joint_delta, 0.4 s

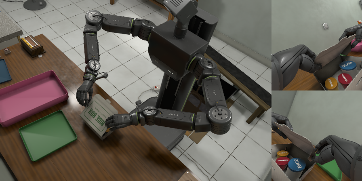R joints 101 50 -118 109 -20 -18 137, 594 -81 102, 37 58 -73, 77 25 59, 12, tips 11 27 104, 17 52 105, 3 52 105, -11 53 102, -23 54 92. L joints 96 50 -111 113 -10 -27 125, 588 67 107, 43 -55 -71, -76 20 -61, 1, tips 12 -29 105, 18 -43 105, 3 -43 105, -11 -41 102, -24 -40 91. Torso joints 603. Base. Camera 927 499 994, -49 -42 -76, -72 69 9

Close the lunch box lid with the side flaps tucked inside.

R504494491502496490515501t503499500i500501500m500500500r500499500l500500500 L499499500500499500500499t500488496i499505498m500503498r501502499l500500500
